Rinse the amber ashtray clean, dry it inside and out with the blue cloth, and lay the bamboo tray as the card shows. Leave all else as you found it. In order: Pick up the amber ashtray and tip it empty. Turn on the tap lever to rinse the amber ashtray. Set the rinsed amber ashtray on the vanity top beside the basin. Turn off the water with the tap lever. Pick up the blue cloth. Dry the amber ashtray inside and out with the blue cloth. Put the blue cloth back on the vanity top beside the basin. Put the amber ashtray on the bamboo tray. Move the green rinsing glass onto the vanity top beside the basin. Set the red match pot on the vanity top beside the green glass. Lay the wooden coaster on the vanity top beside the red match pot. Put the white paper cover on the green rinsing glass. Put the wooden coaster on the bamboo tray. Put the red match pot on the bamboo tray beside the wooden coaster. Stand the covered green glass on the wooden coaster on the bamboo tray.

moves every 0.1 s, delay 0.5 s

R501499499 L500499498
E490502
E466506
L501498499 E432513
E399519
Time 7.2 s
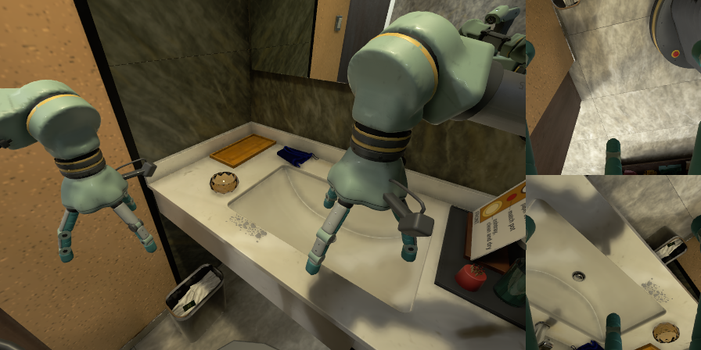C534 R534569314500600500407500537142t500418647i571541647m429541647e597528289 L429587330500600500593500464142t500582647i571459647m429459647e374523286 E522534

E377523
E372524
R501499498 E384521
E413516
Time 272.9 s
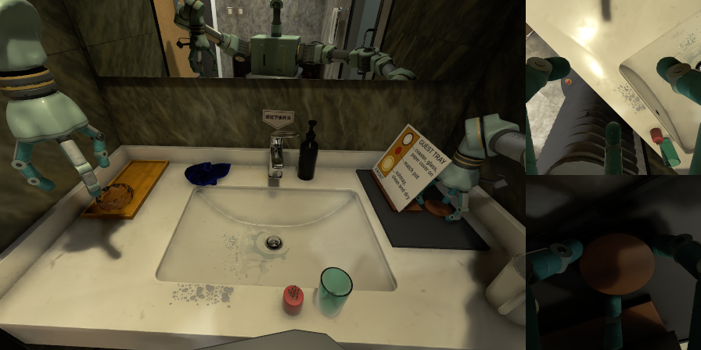C537 R631620379500600500416500446071t500461647i540523646m461523646e616551311 L418563335500600500515500599088t500552647i545474647m455474647e384513274 E490536

hold
R501499498
R501495497
R501488496500499499500
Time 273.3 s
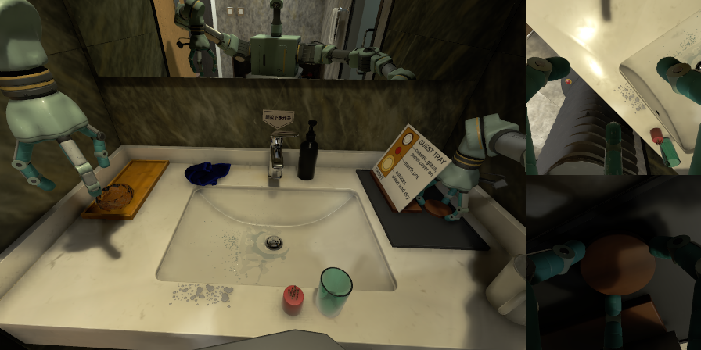C537 R631620379500600500416500446066t500463646i538522646m463521646e616551311 L418563335500600500515500599088t500552647i545474647m455474647e384513274 E490536

R501482492
R499479479
R497481465
R495486455
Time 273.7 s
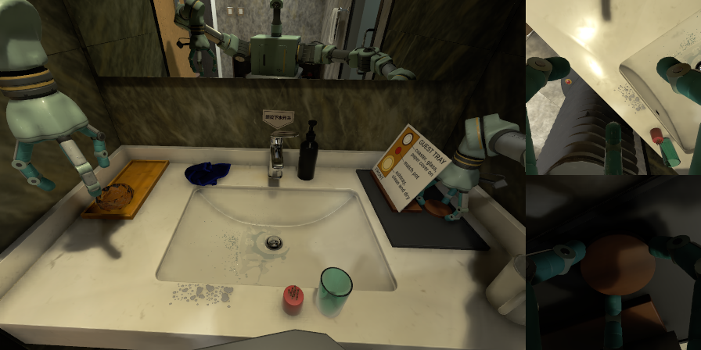C537 R631620379500600500416500446066t500463647i538522646m464521646e616551311 L418563335500600500515500599088t500552647i545474647m455474647e384513274 E490536

R495490452
R495493459i491494498
R496494469
R497496482
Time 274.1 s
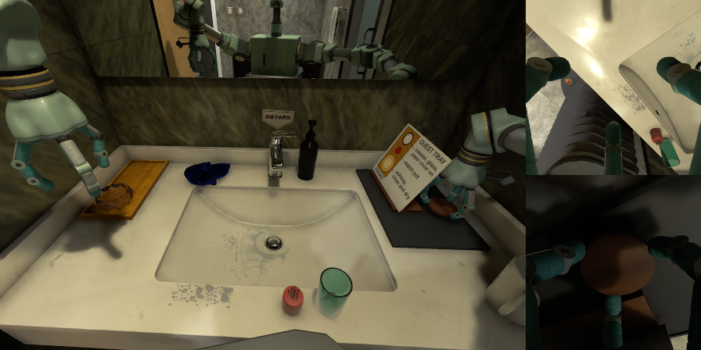C537 R631615374501600500416501445065t500463647i538522647m464520646e622547304 L418563335500600500515500599088t500552647i545474647m455474647e384513274 E490536

R498497491
hold
hold
hold
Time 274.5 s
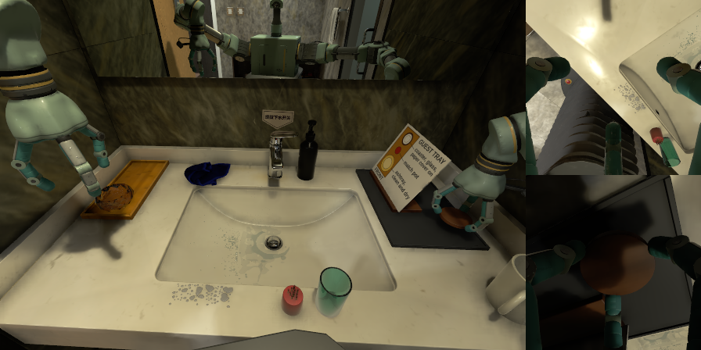C537 R630613361501600500416501445065t500463647i538521647m464520646e632547291 L418562335500600500515500599088t500552647i545474647m455474647e383513274 E490536

hold
R491496497500499500500
R481494494500498500500
R464491490501496500500
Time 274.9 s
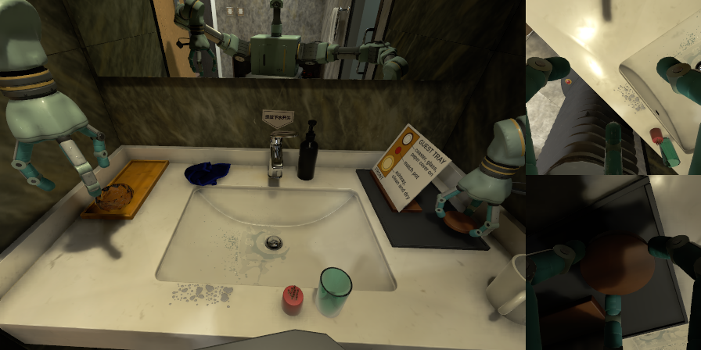C537 R630613359501600500416500445065t500463647i538521647m464520646e633548288 L418563335500600500515500599088t500552647i545474647m455474647e384513274 E490536

R450489486501495500500
R439487484501494501500i492493498m509497498
R433487482500494501500
R431487484500493501500e493491511
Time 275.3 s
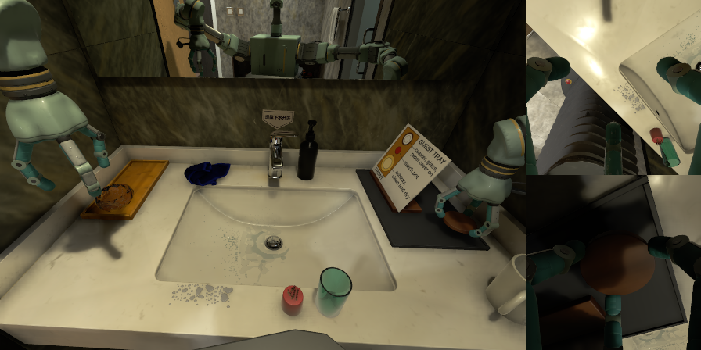C537 R628612358501600500417500445065t500463647i538521647m464520646e633548288 L418562335500600500515500599088t500552647i545474647m455474647e384513274 E490536

R431489485500493500500e489488517
R430490488500493500500i490495498m507496499
R430492489500493501500
R429494492500493501500
